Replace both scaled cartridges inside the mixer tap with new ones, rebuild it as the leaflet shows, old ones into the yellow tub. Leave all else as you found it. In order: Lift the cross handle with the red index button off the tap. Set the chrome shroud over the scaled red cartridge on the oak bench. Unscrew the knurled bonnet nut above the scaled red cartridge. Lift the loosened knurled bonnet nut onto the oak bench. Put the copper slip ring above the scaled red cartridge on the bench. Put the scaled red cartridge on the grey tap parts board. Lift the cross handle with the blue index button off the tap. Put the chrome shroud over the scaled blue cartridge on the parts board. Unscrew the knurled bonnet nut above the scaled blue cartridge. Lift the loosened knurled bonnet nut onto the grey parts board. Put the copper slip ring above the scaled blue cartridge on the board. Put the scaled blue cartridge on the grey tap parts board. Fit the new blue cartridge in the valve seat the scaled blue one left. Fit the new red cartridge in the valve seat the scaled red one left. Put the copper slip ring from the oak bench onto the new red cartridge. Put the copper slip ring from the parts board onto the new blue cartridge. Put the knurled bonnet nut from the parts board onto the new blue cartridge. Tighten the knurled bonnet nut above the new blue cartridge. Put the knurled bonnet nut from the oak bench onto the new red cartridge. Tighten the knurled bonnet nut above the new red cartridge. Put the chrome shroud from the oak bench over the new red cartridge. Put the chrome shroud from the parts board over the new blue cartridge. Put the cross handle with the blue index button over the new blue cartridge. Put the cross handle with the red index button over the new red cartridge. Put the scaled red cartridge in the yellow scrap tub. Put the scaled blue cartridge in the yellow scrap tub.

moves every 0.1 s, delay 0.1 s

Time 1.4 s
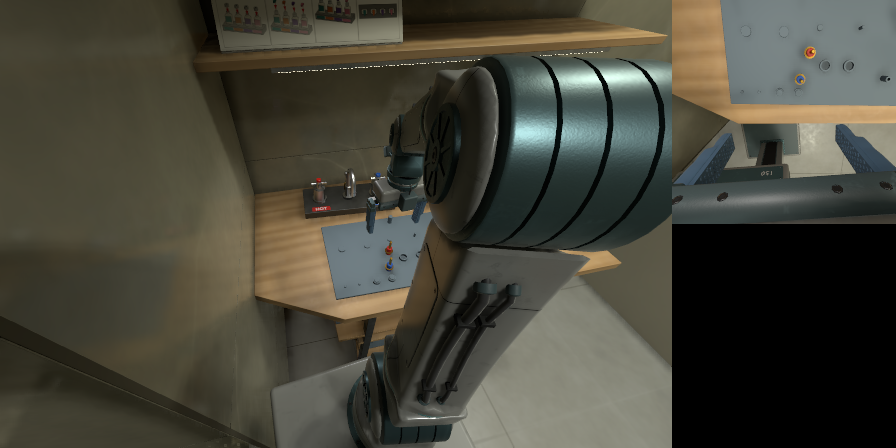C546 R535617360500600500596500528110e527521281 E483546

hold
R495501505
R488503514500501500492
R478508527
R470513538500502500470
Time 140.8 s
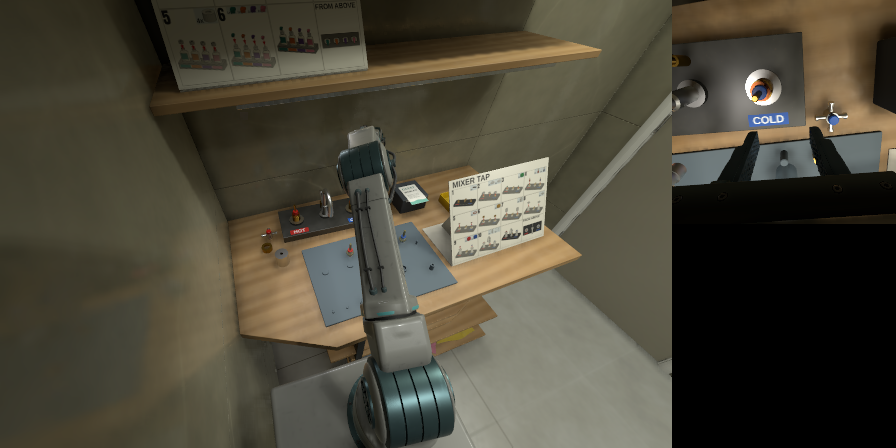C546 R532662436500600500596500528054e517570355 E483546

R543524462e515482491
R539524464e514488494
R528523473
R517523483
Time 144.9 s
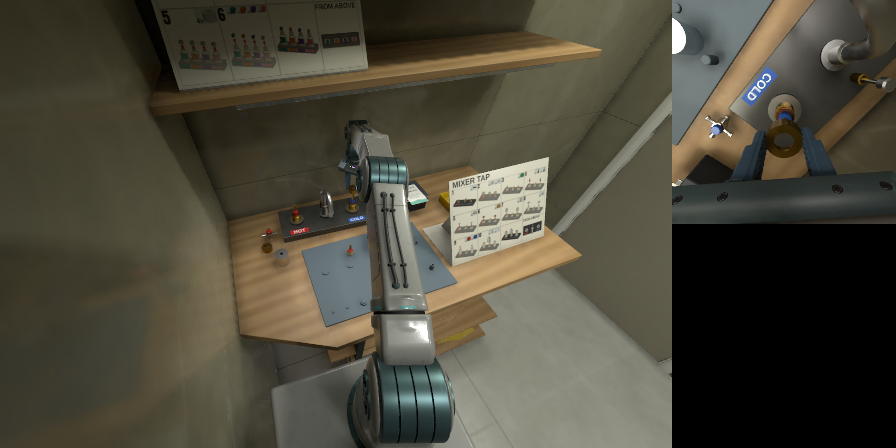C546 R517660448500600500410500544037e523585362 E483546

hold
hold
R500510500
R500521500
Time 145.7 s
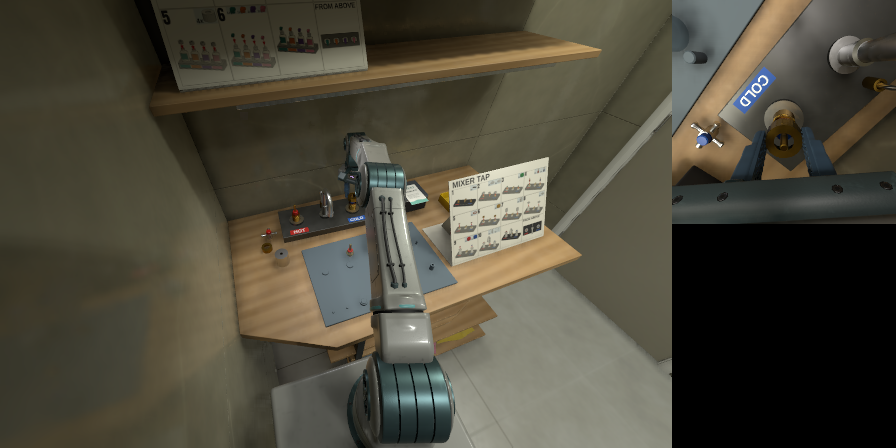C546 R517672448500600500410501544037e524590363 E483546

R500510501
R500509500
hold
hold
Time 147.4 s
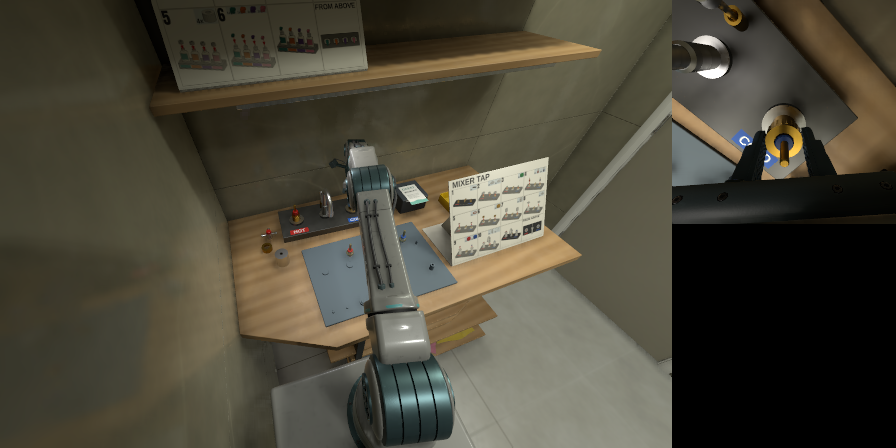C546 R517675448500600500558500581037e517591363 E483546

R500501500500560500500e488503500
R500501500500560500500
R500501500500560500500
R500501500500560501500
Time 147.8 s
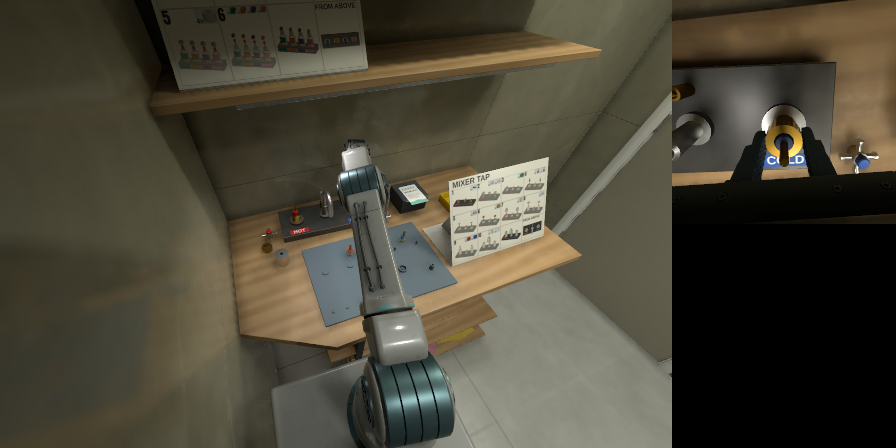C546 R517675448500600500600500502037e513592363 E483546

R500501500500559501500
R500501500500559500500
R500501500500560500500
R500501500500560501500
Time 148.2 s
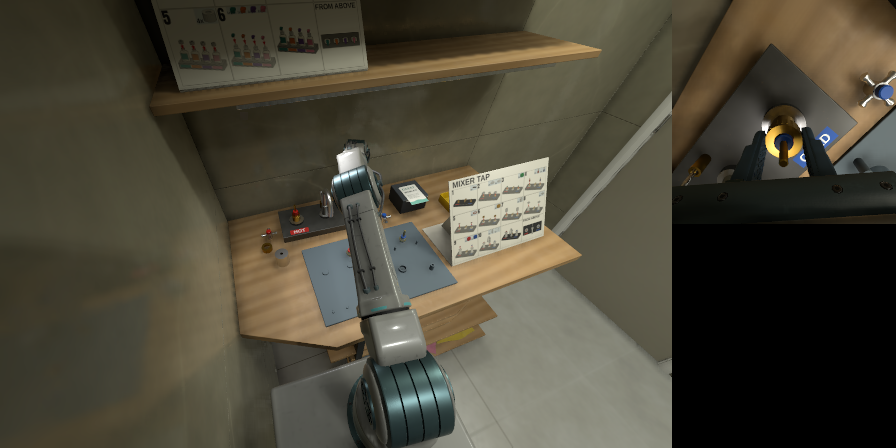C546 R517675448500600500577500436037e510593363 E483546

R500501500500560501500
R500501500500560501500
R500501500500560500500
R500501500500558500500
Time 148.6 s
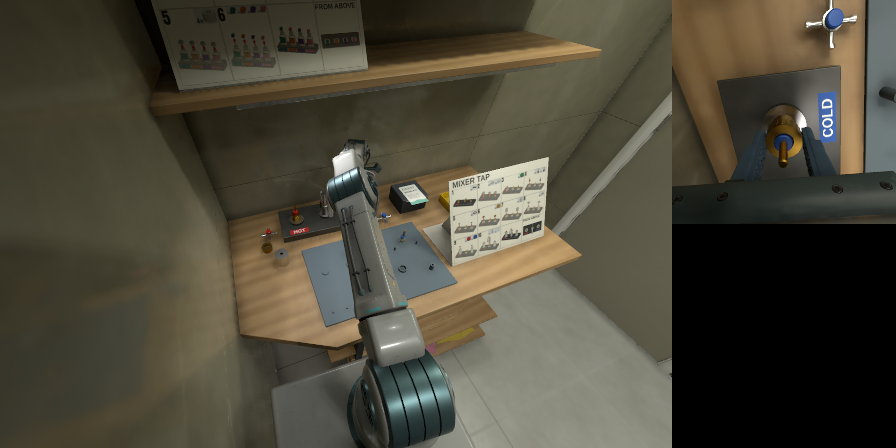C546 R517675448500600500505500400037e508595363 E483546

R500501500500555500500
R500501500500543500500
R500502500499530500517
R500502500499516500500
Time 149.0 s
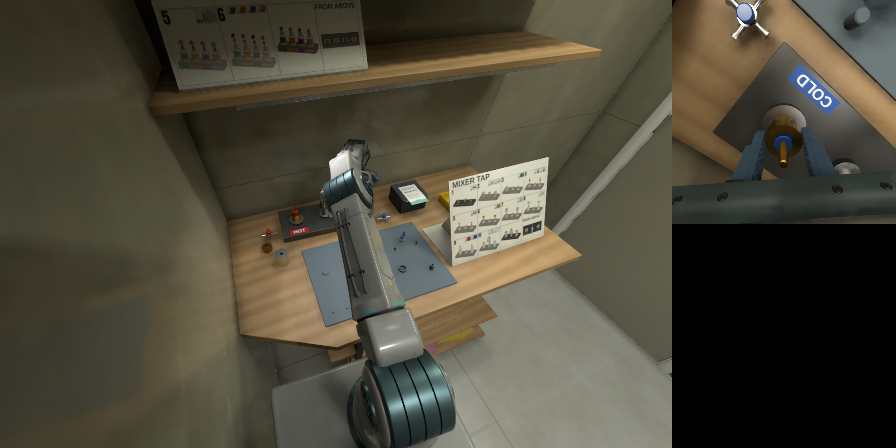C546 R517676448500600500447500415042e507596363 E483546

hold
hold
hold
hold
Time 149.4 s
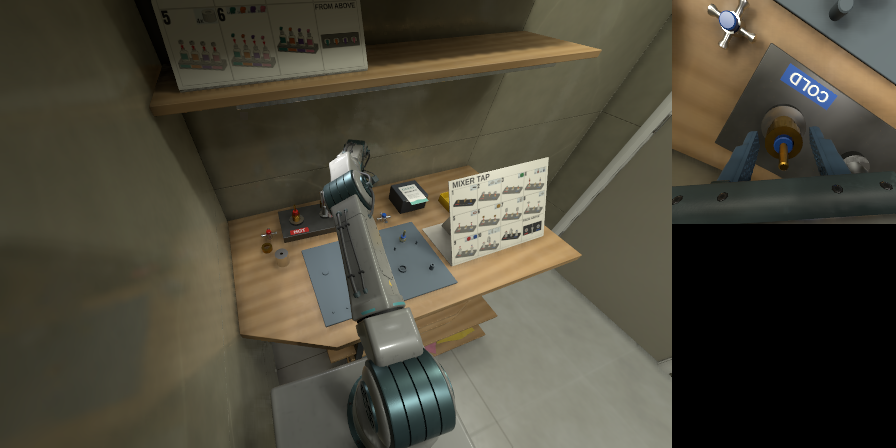C546 R517676448500600500442500419054e507597363 E483546

hold
R500499500500488500500
R500499500501475500500
R500499500501459500500
R500500500500449500500e502499500
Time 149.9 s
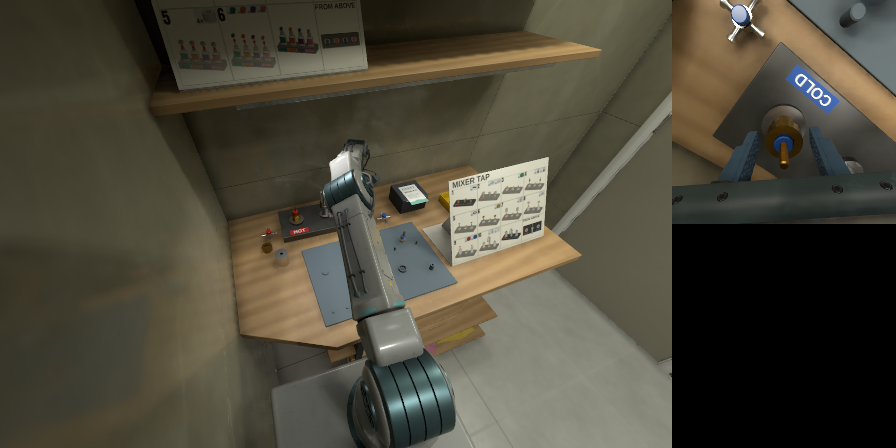C546 R517676448500600500461500408054e507595363 E483546

R501500499500442500500
R501501499500441500500
R500499499500440500500
R500500500500440500500
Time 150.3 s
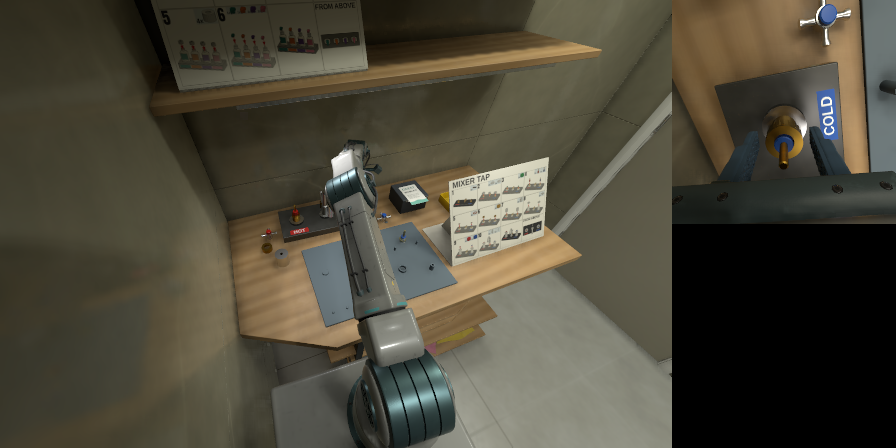C546 R517676448500600500538500407054e509594363 E483546

R500499501500440500500
R501500500500440500500
R501500500500440500500
R500500499500441500500
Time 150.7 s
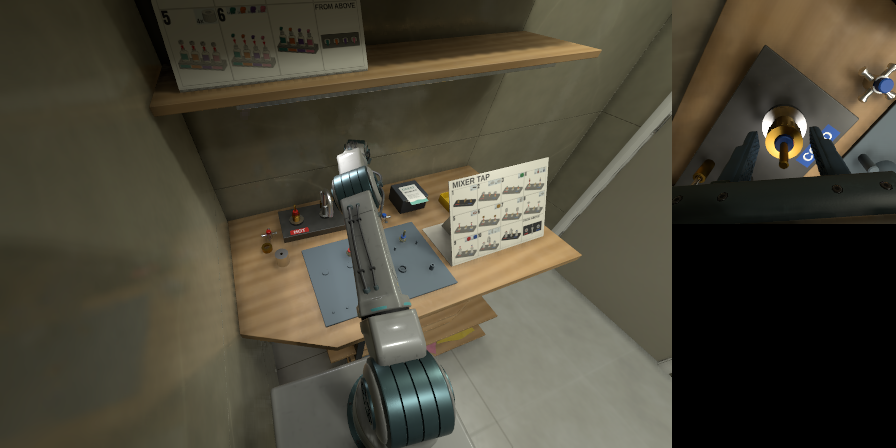C546 R517676448500600500594500466054e513593363 E483546

R500500500500441500500
R500500500500440500500
R500500500500440500500
R500499500500440500500
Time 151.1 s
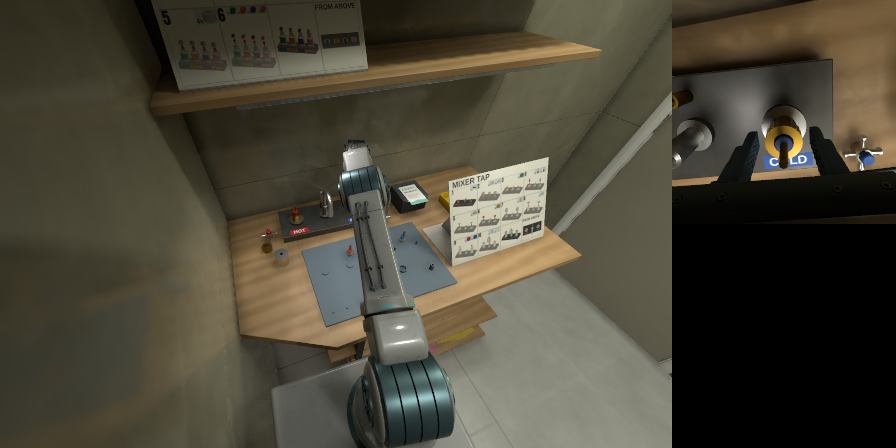C546 R517676448500600500589500546054e516592363 E483546

R500499500500440500500
R500500500501440500500e505498501
R500500500501441500500
R499499500500441500500
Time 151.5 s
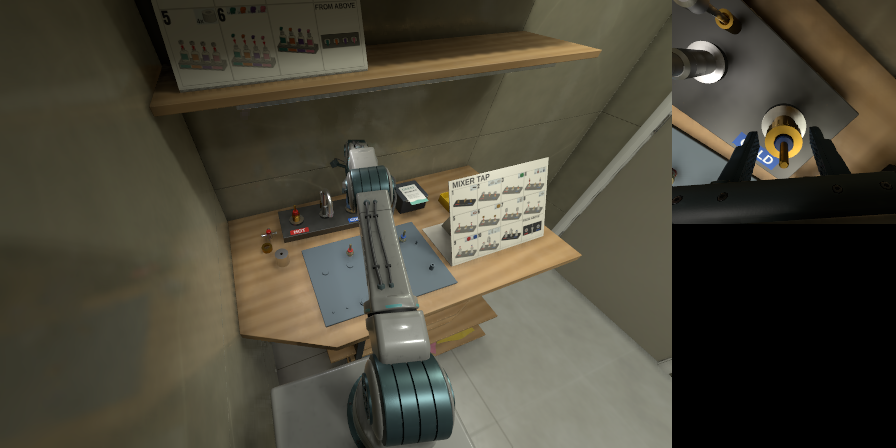C546 R517676448500600500527500596054e518591363 E483546

R500499500500440500500
R501501500500440500500
R500500500500442500500
R500500500500446500500
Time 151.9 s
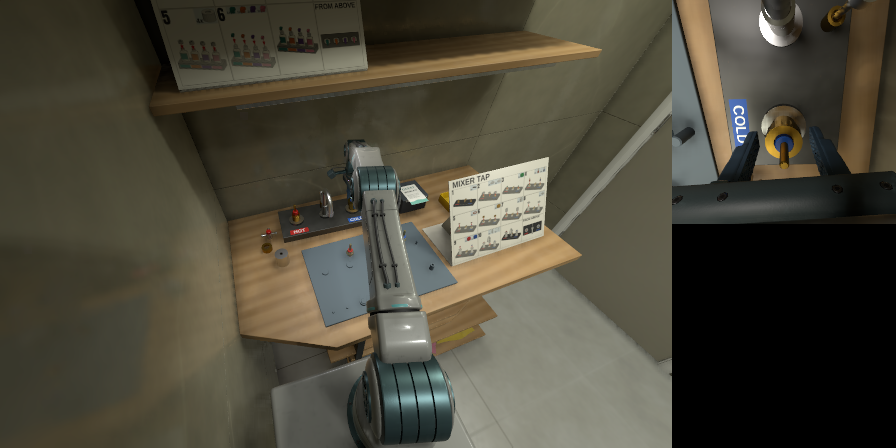C546 R517676448500600500447500585054e522592364 E483546

R500500501500457500500
R500499501500470500460
R500499500500484500460
R500500500500494501461
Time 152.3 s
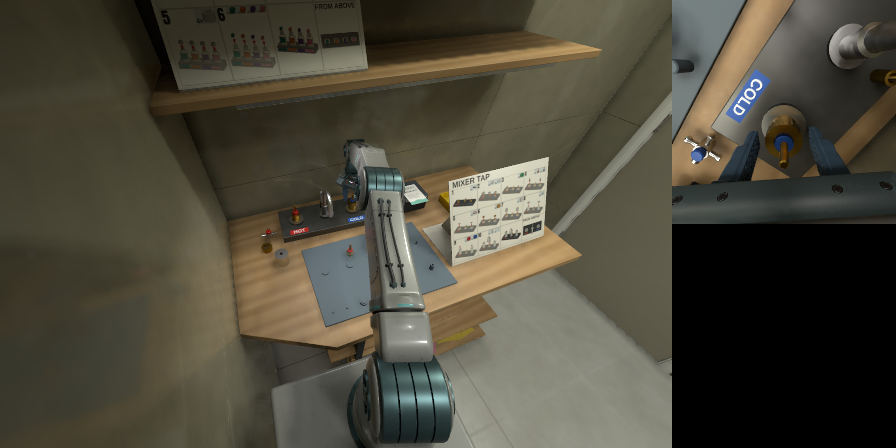C546 R517676448500600500411501546037e524592364 E483546

hold
R500500500500503500500
R500500500501512500500
R500500500501525500500
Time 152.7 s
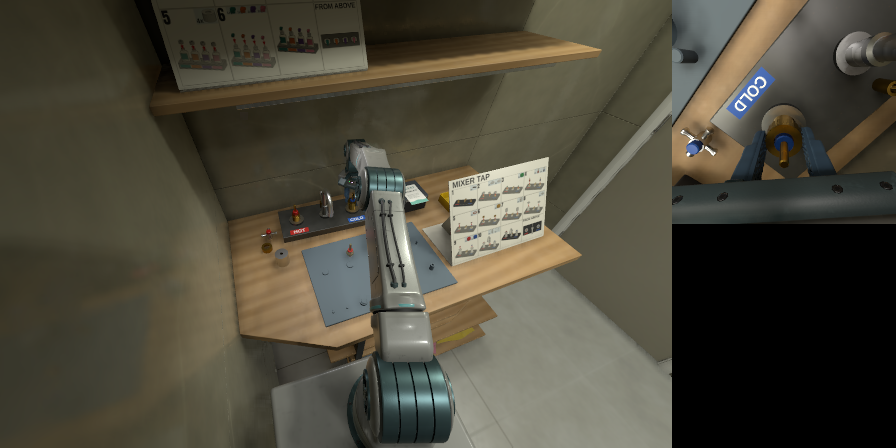C546 R517676448500600500411500546037e524592364 E483546

R500500499500540500500
R500500499500551500500
R499500499500557500500
R499500499500559500500
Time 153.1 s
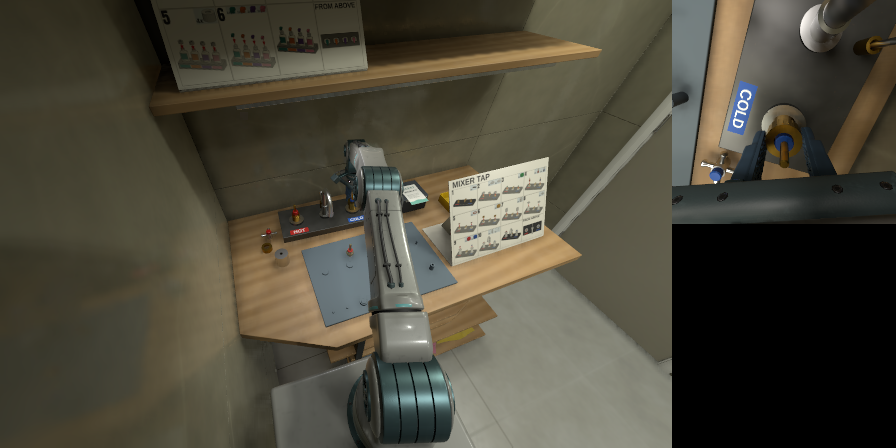C546 R517676448500600500450500587037e521592364 E483546

R499500500500560500500
R499500500500560500500e489501500
R499500500500560500500
R500501500500560500500
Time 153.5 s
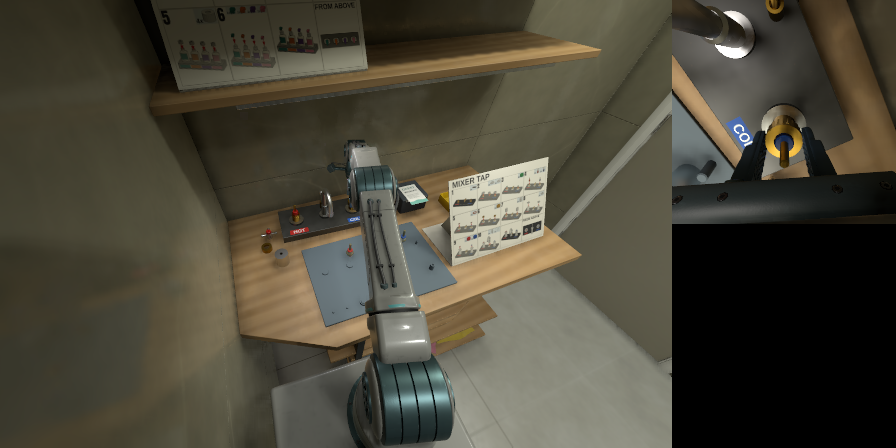C546 R517676448500600500530500595037e517592364 E483546

R500501500500560500500
R500501500500560500500
R500501500500560500500
R500501500500560500500
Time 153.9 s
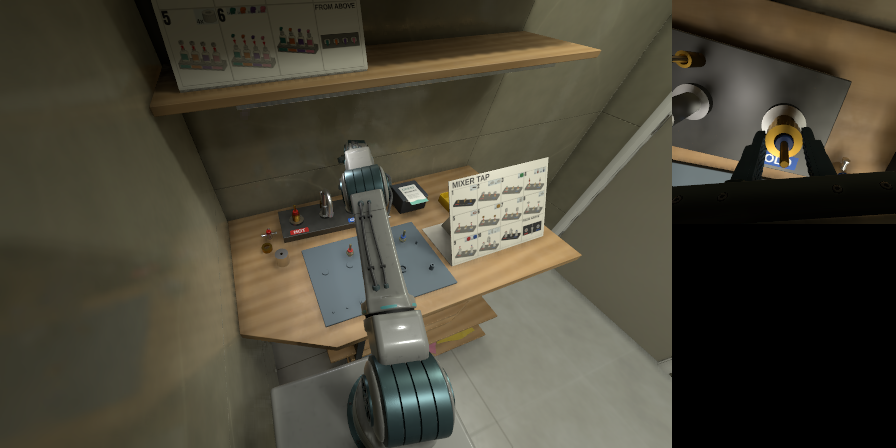C546 R517676448500600500591500542037e514592363 E483546

R500501501500560500500
R500501501499560500500
R500501501500560500500
R500501501500560500500
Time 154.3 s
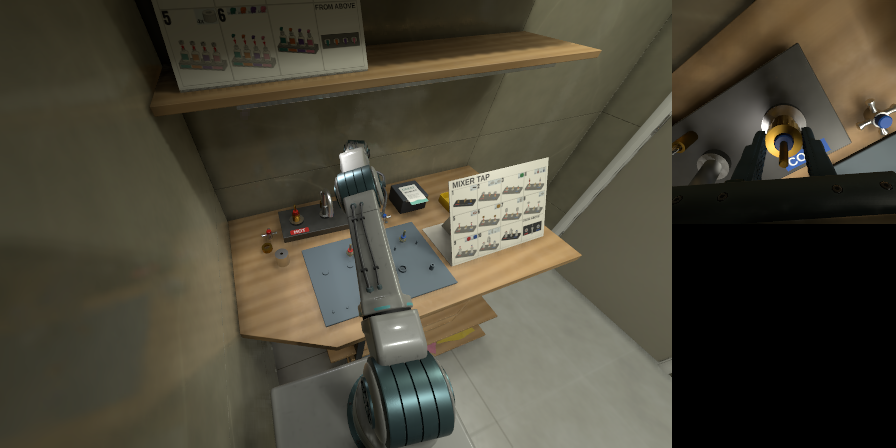C546 R517676448500600500592500462037e512593363 E483546

R500501501500560500500
R500501501500560500500e491505499
R500501500500560500500
R501501500500559500500
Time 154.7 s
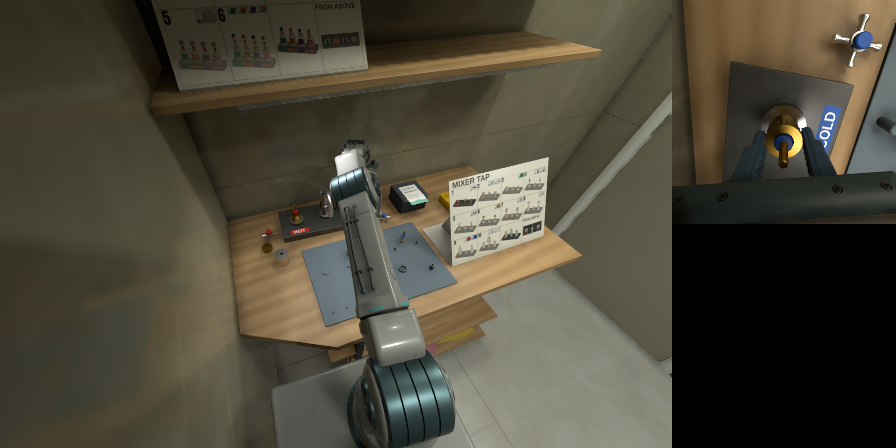C546 R517676448500600500535500406037e509595363 E483546

R501501500500558500500
R501501500500555500500
R501501500500544500500
R501501500500530500517
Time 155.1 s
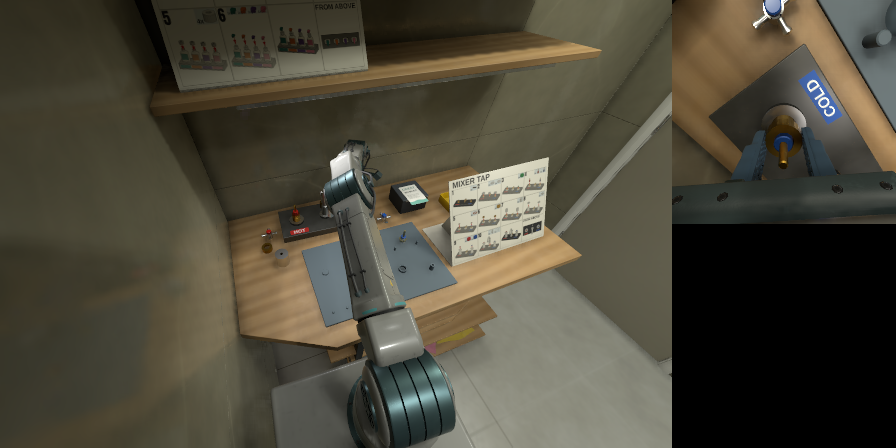C546 R517676448500600500454500411037e507596363 E483546

R500501500500515500500
hold
R500499500500501500500
hold
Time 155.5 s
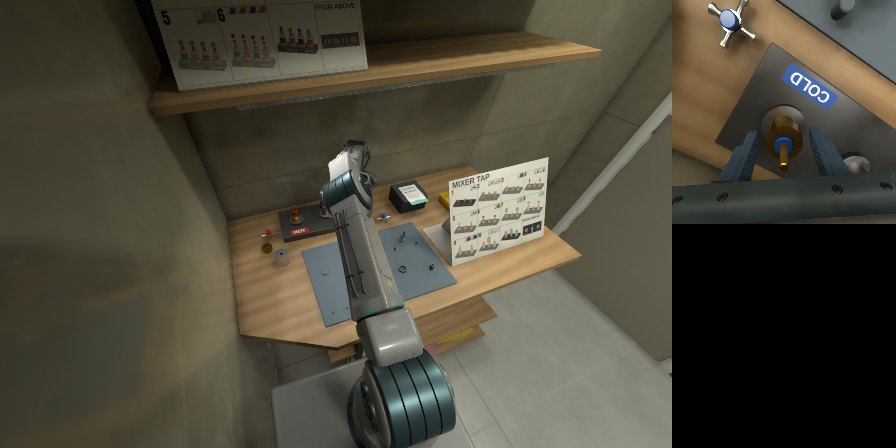C546 R517676448500600500442500418054e506596363 E483546

hold
hold
hold
R500500500500488500500
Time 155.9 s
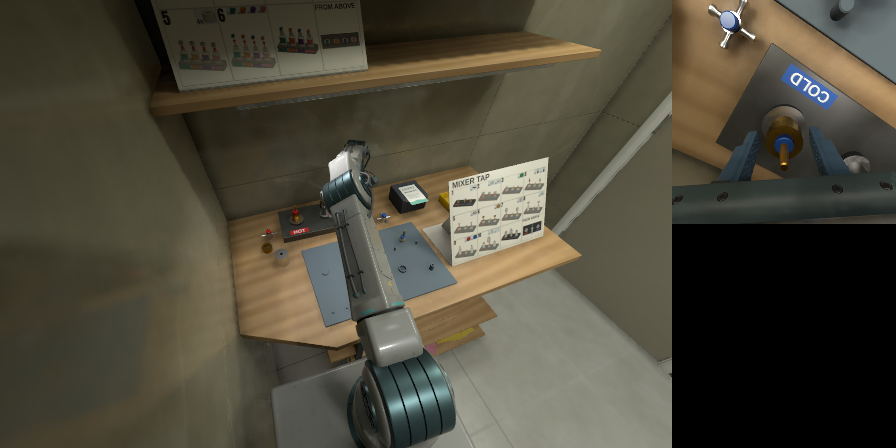C546 R517676448500600500442500419054e506596363 E483546

R500500500500474500500
R500500500500459500500
R500500500500449500500
R500500499500443500500
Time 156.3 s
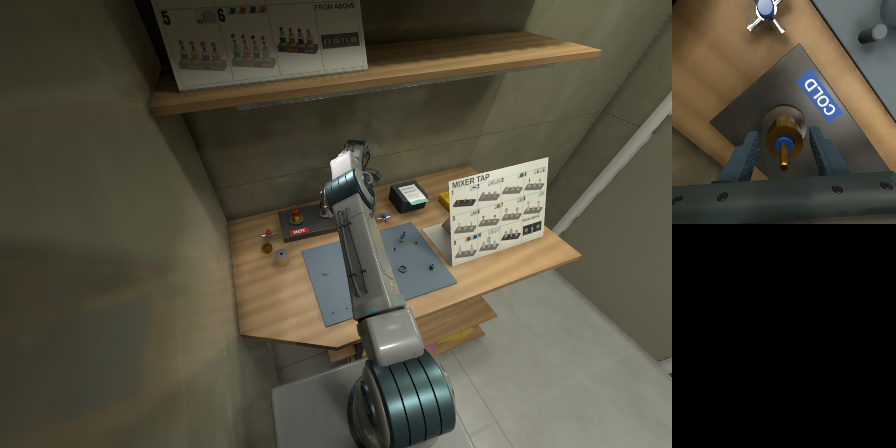C546 R517676448500600500488500401054e508596363 E483546

R501500499500441500500e503498500
R501500499500440500500
R500500500500440500500
R500499500500440500500
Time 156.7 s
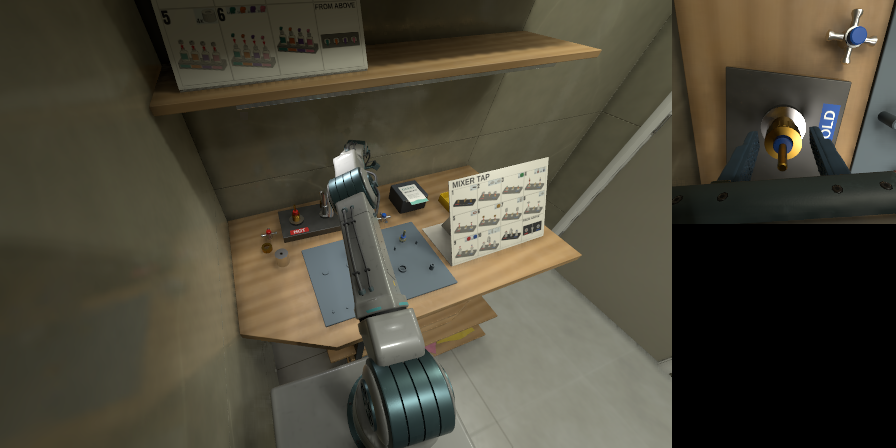C546 R517676448500600500564500423054e510594363 E483546

R500499500500440500500
R500500500500440500500
R500500500500440500500
R500500500500440500500
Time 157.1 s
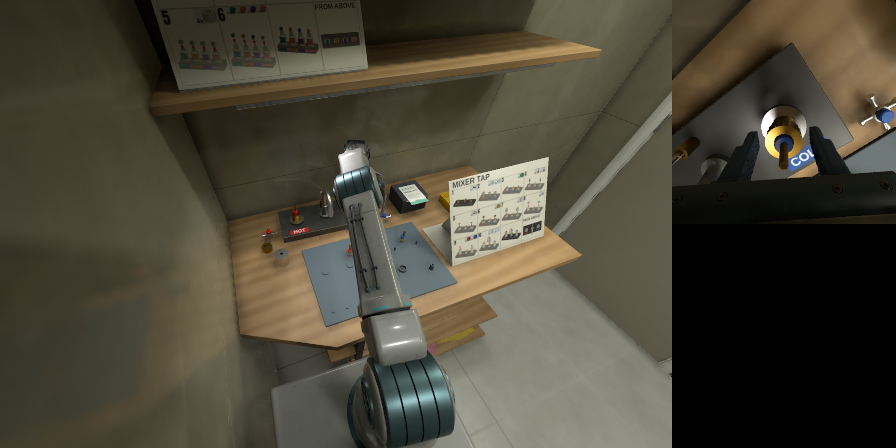C546 R517676448500600500600500496054e513593363 E483546

R500500499500440500500
R500500500500440500500
R500500500500441500500
R500499500500441501500
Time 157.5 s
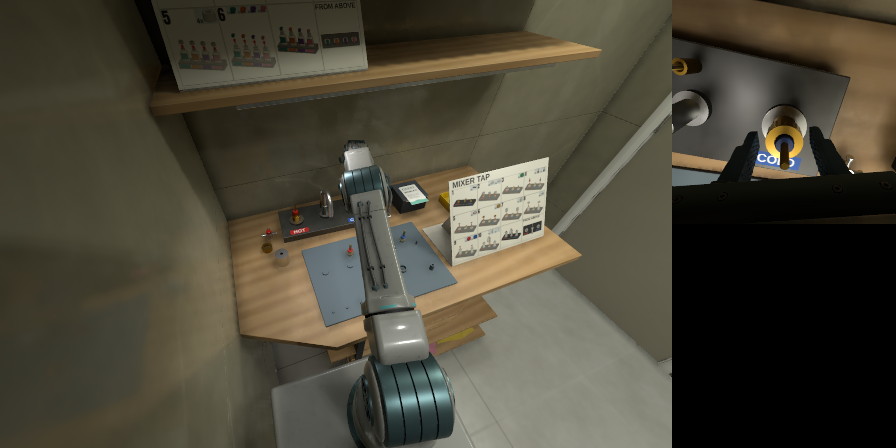C546 R517676448500600500571500571054e516592364 E483546

R500499500500440501500
R501499500501440500500
R500500500501440500500
R500500500501440500500
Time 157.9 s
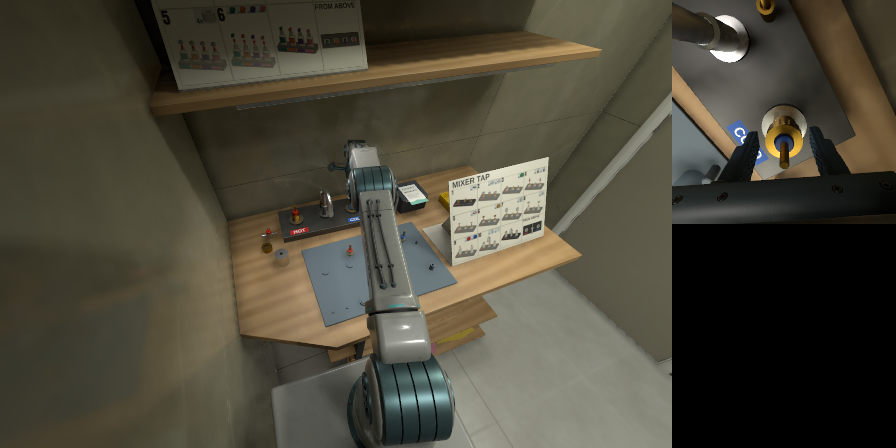C546 R517676448500600500496500600054e520591364 E483546

R500500500500441500500e505502501
R500500501500442500500
R499500500500446500500
R500500500500457500500
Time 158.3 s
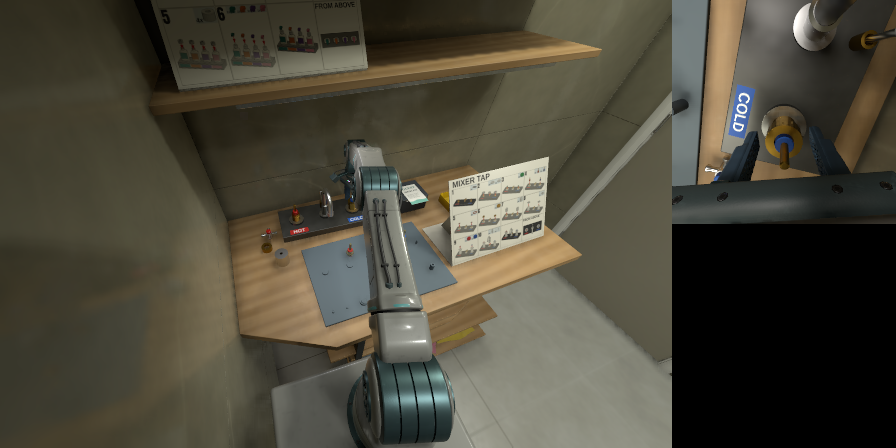C546 R517676448500600500421500561054e522592364 E483546

R501499500500470500460
R500499501500484500460
R500500500501494500460
R500500500501500500490
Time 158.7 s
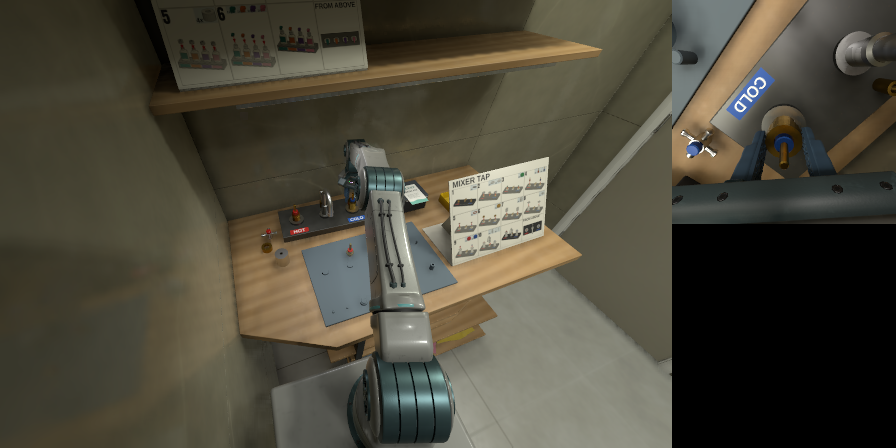C546 R517676448500600500410500544037e523592364 E483546

R500500500500503500490
R500500500500512500490
R500500500500524500500
R500500500500540500500
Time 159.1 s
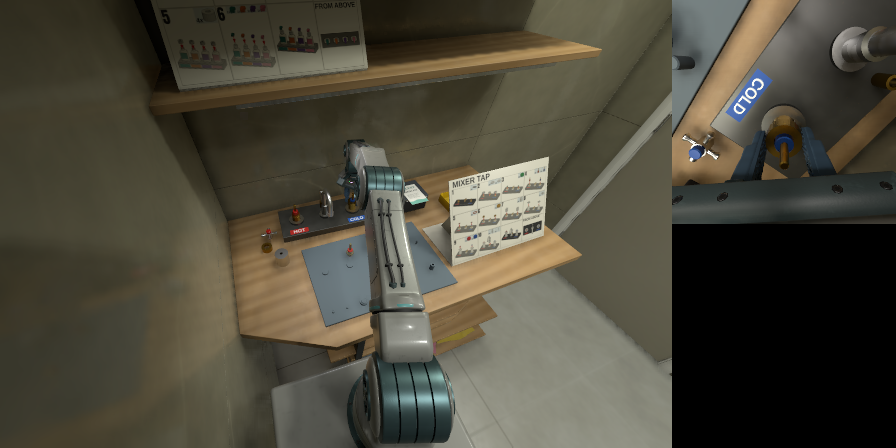C546 R517676448500600500418500557037e523592364 E483546

R500500500500552500500
R500500500500558500500
R500500500500559500500
R500500500500560500500
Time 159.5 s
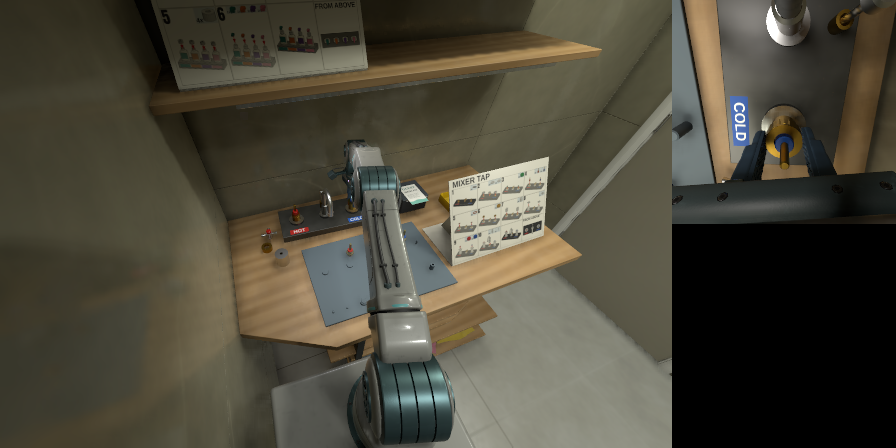C546 R517676448500600500479500598037e520592364 E483546

R500501500500560500500
R500501500500560500500
R500501500500560500500
R500501500499560500500
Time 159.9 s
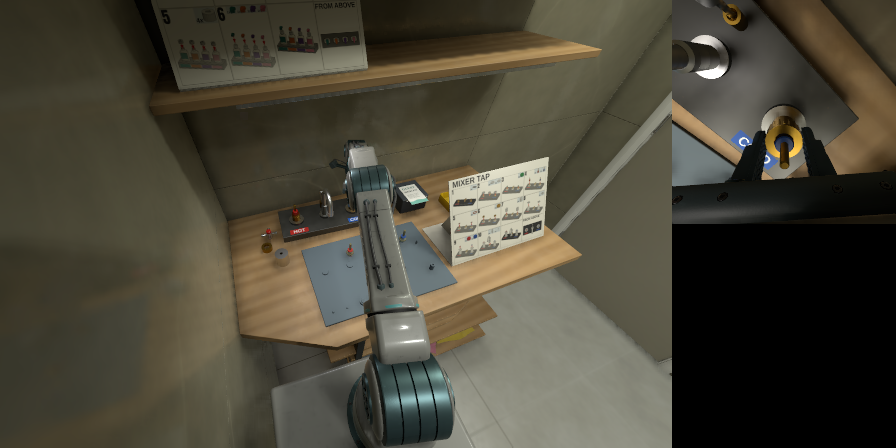C546 R517676448500600500558500581037e517592364 E483546

R500501500499560500500
R500501500500560500500
R500501500500560500500e489502499
R500501500500560500500
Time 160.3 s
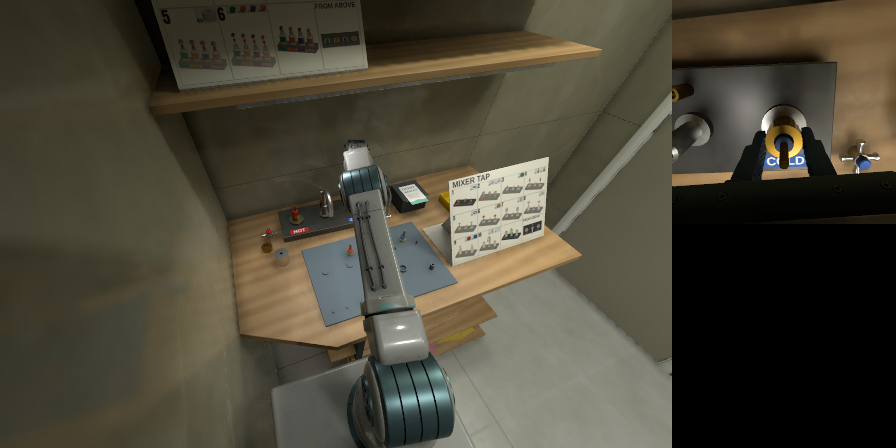C546 R517676448500600500599500512037e514593363 E483546

R500501500500559500500
R500501500500559500500
R500501500500560500500
R500501500500560500500
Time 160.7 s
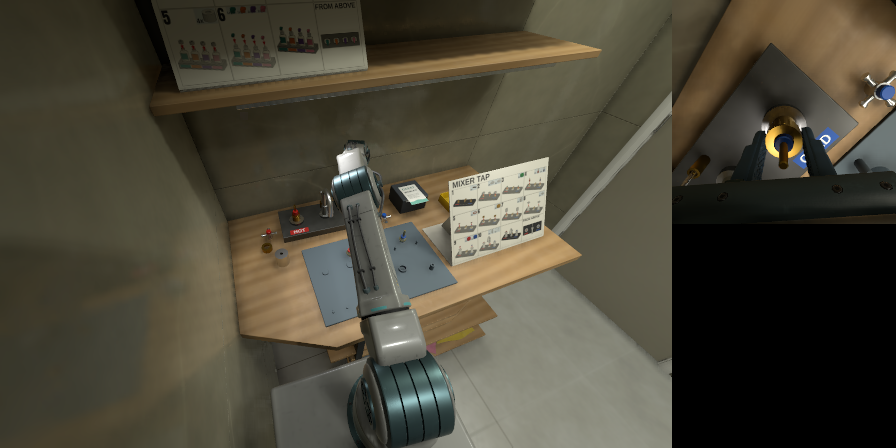C546 R517676448500600500577500436037e511594363 E483546

R500501500500560500500
R500501500500560500500
R500501500500560500500
R500501500500558500500
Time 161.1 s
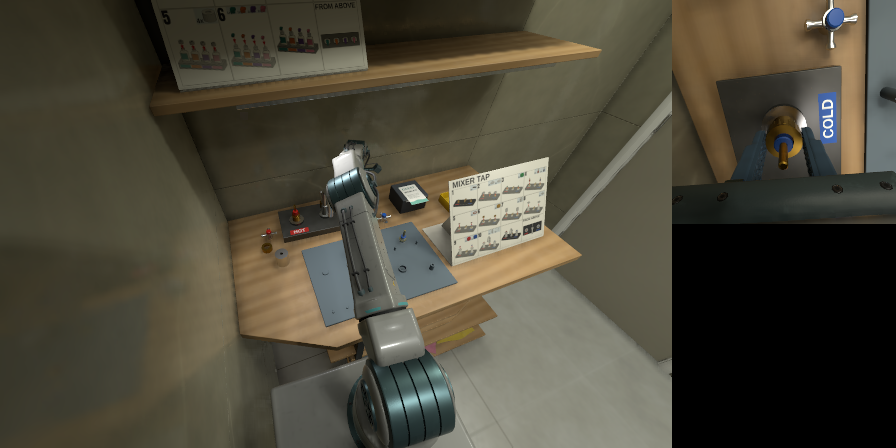C546 R517676448500600500505500400037e508595363 E483546

R500501500500555500500
R500501500500543500500
R500501500500530500517
R500501500500516500500
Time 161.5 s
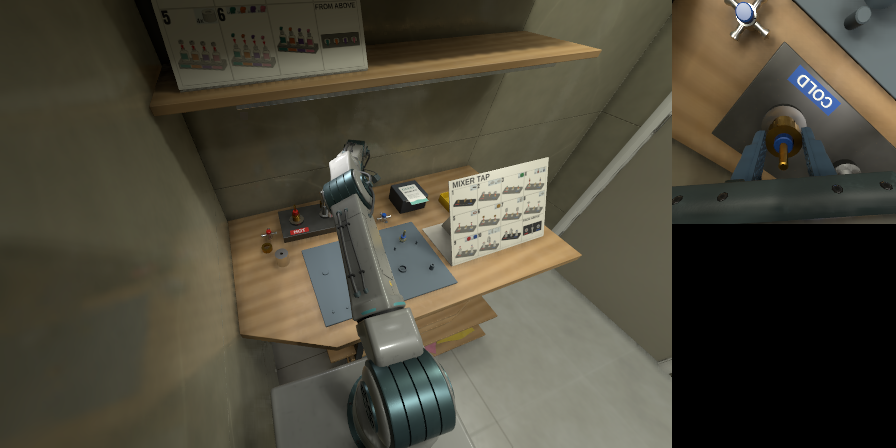C546 R517676448500600500446500416054e507596363 E483546

hold
hold
hold
hold
R501499500500488500500
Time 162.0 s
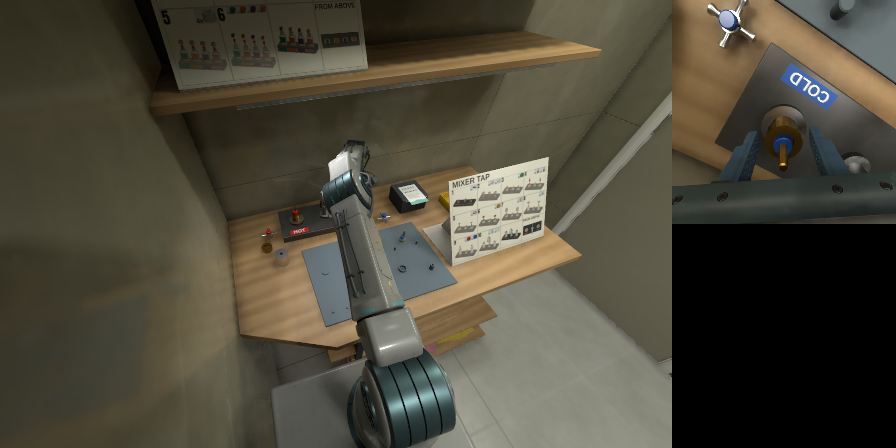C546 R517676448500600500442500419054e506596363 E483546

R501499500500475500500
R501500500500459500500e502499500
R499500500500449501500
R500500499500442500500
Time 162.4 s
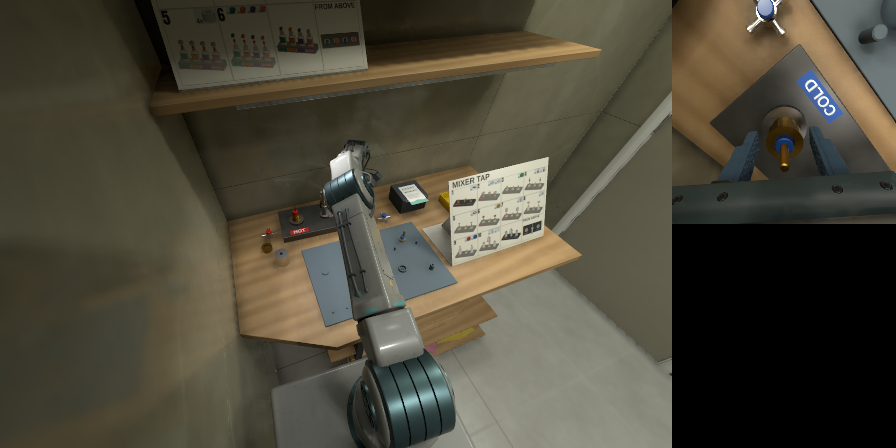C546 R517676448500600500488500401054e508596363 E483546

R500499500500440500500
R501500499500440500500
R500500500500440500500
R500500499500440500500
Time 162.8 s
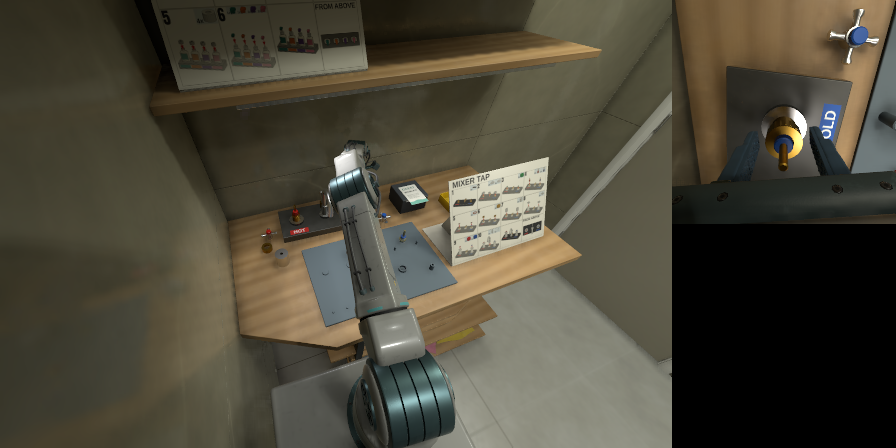C546 R517676448500600500565500424054e510594363 E483546

R500500500500440500500
R501500500500441500500
R500500500500441500500
R500499499500440500500
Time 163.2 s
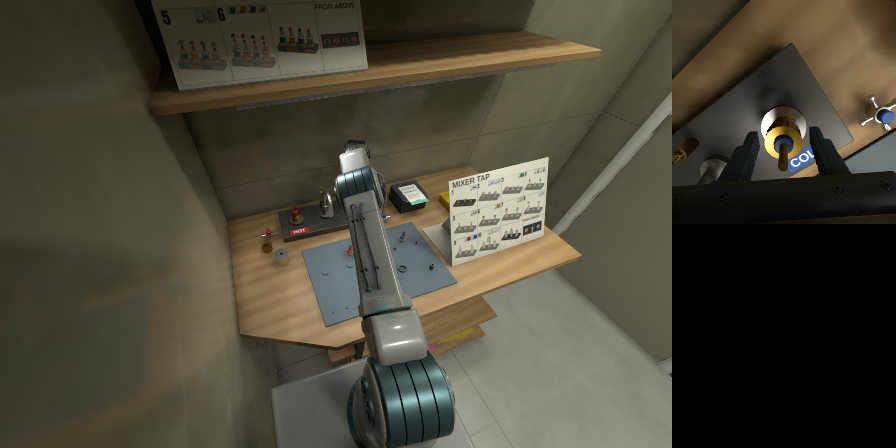C546 R517676448500600500600500495054e514593363 E483546

R500500499500440500500e504498500
R500500500500440500500
R500500500500440500500
R500499501500440500500
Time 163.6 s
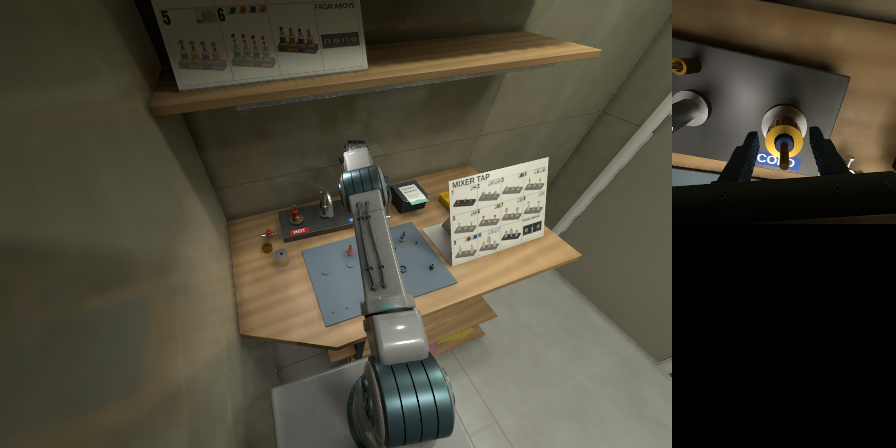C546 R517676448500600500571500571054e516592363 E483546

R500499500501441501500
R500500500501441501500
R500500500500440500500
R500500500500440499500
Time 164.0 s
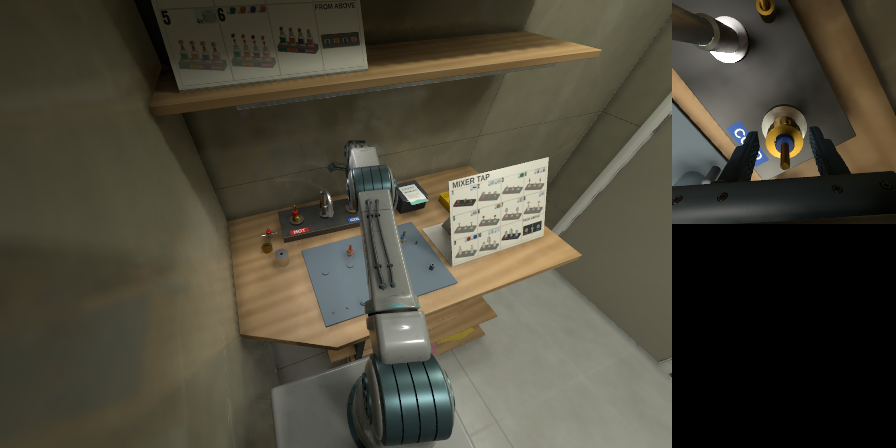C546 R517676448500600500496500600054e519592364 E483546

R500500501500441500500
R500499501501442501500
R501500500501445500500
R500499500501457500500
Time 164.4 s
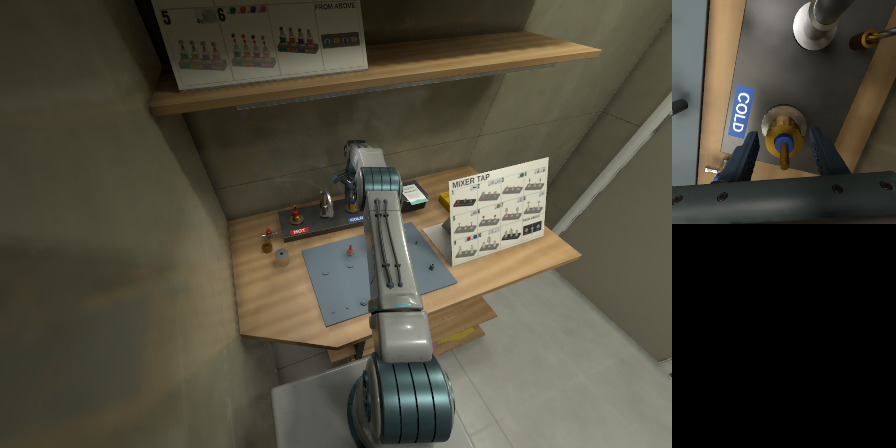C546 R517676448500600500426500567054e523592364 E483546

R500499500500470500460
R500500500500485500460
R500501500500494500460
R500501500500499500490
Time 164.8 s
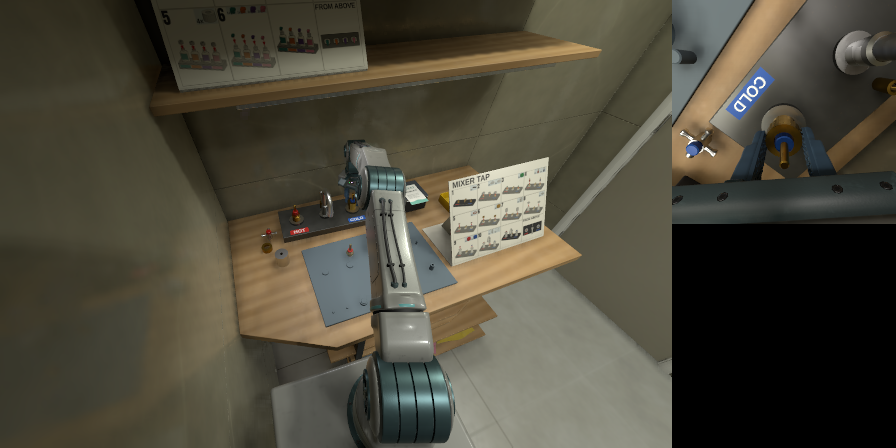C546 R517676448500600500410500544037e524592364 E483546

R500501500500502500490
R500501500500512500490
R500501499499525500500
R500501499499541500500
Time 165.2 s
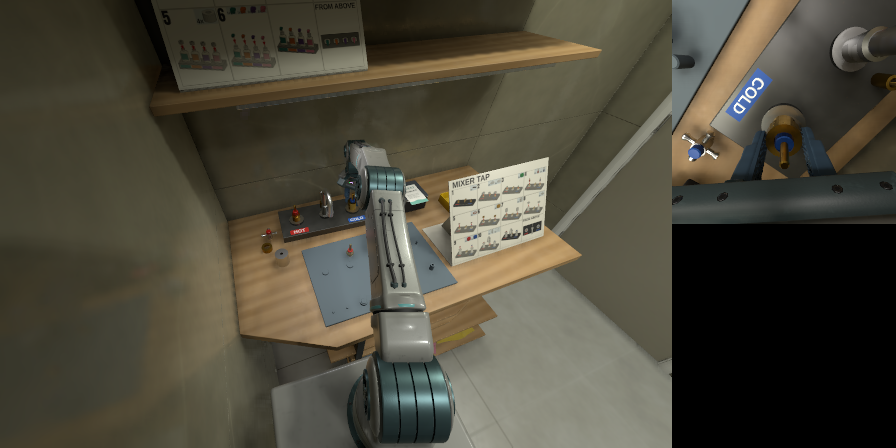C546 R517676448500600500418500557037e523592364 E483546

R500501499499552500500
R500501499500558500500
R500501499499559500500e488501499
R500502499499560500500
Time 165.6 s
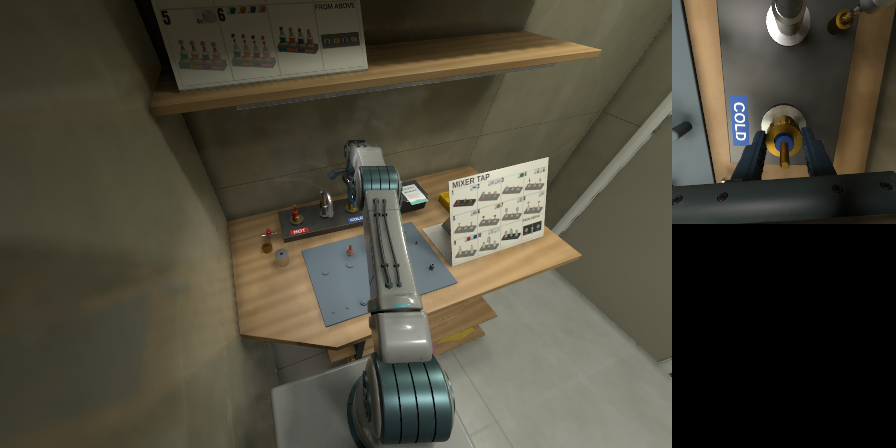C546 R517676448500600500479500598037e520591364 E483546

R500502500499560500500
R500502500499560500500
R500502500499560500500
R500502500499560500500
